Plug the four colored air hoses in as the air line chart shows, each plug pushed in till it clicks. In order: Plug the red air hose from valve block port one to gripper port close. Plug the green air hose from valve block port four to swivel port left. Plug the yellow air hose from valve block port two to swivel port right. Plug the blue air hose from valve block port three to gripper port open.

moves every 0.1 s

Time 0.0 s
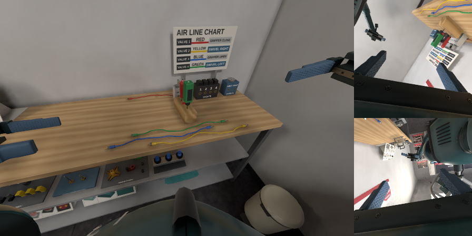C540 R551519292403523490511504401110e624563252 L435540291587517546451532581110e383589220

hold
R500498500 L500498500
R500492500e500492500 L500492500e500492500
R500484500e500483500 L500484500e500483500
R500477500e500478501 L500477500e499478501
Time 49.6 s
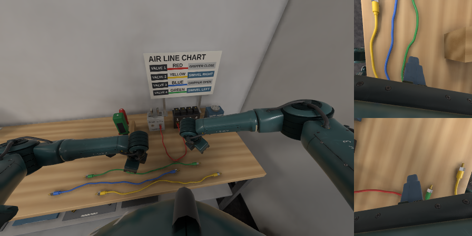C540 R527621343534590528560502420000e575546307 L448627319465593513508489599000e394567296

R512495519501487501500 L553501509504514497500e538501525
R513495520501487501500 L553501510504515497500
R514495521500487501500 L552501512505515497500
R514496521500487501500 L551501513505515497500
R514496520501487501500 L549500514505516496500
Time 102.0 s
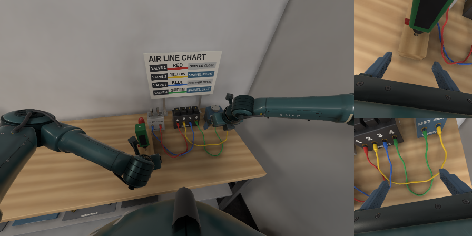C540 R545599357493587549599500514110e607528288 L464616319485580558597500525088e402552306

hold
hold
hold
hold
hold
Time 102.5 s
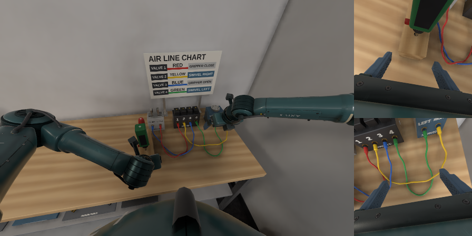C540 R545599357493587549599500514110e607528288 L464616319485580558597500525088e402552306

done
